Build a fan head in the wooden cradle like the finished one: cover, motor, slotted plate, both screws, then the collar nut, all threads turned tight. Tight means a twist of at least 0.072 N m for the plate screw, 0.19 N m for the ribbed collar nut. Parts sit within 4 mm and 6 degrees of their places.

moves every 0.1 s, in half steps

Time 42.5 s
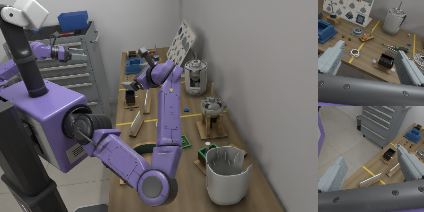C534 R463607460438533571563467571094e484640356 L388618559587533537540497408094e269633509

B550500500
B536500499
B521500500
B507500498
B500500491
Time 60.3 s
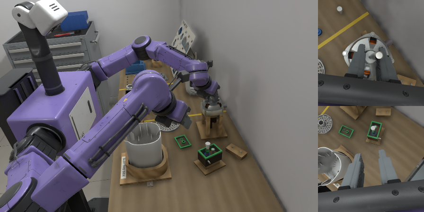C534 R505617395535582546579500439030e427600317 L544650477537582543575500434024e471601519

L500404500
L497378497
L493358495
L493356495
L494372492500506497500
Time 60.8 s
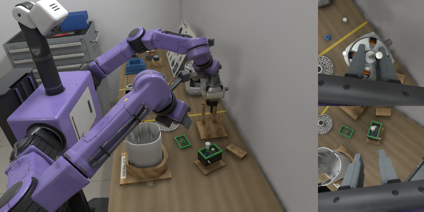C534 R505617395535582546579500439030e427600317 L544625477537582543575501434024e468591515

L490394488500514497500
L481428480500528497500
L471454472500540497500
L464474465502548499500
L461482462500550500500
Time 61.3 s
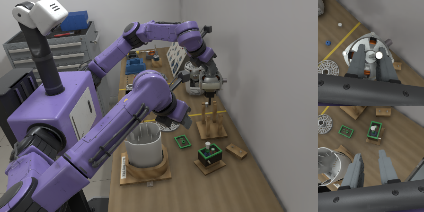C534 R505617395535582546579500439030e427600317 L540614472547582533558500419024e464585518

L460484463500550500500e493510545
L460486463500550500500e493514545
L458486465502550499500e493514542
L458486465502550499500e489512537
L457486463502550499500e490510535
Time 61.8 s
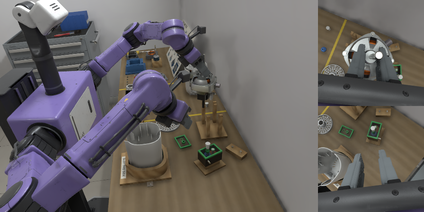C534 R506617395535582546579500439030e427600317 L533612465555582515526500403024e462588527

L457486463500550500500e491512533
L455484464500550500500e490512532
L456484466500550500500e491512530
L454484466502550499500e492514528
L454484466502550499500e493514526
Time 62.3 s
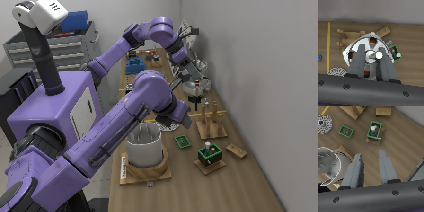C534 R505617395535582546579500439030e427600317 L524611458556582494490500400024e460591533

L454484466502550499500e493514524
L455484467500550500500e494514521
L455484467499550498500e494514521
L453486468500550500500e495514519
L453484468499550498500e497512515
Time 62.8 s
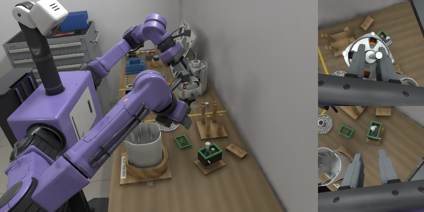C534 R505617395535582546579500439030e427600317 L517609451552582476459500409024e459594537

L452484470502550499500e497512513
L452484470499552498500e499512511
L450484471502552499500
L452482470500550500500
L452484473500550500500
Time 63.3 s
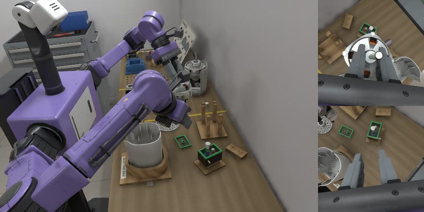C534 R505617395535582546579500439030e427600317 L506607444538583459427500432024e460596539

L450482471499550498500
L452484473499550498500
L450484474499550498500
L450486474500550500500
L450484474500550500500
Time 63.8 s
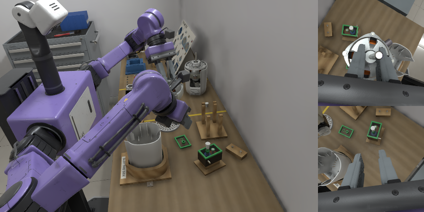C534 R505617395535582546579500439030e427600317 L497605439521582447408500462024e461598539

L450484474500550500500
L451484475499550498500
L451484475499550498500
L453484477499550498500
L451486475500550500500
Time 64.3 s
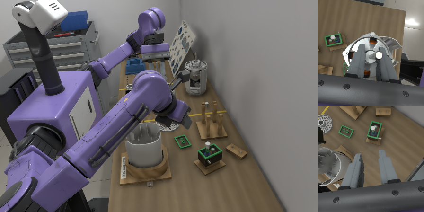C534 R505617395535582546579500439030e427600317 L487603433502582443400500497024e463598535

L451486478500550500500
L451486478500550500500
L452486480497550500500
L452486480497550500500
L452488480498550501500
